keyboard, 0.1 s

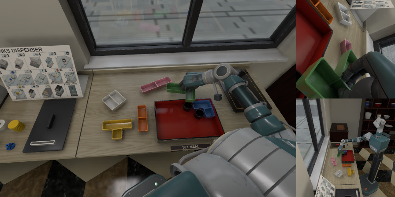R 204 599 471, -7 94 34, -99 -10 7, 0, tips 14 40 124, 23 54 125, 6 53 125, -10 43 56, -22 42 51. Base. Head -29 56. Camera 701, 0 83 56, 100 0 0

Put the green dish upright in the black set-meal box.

> a5 s5 q4
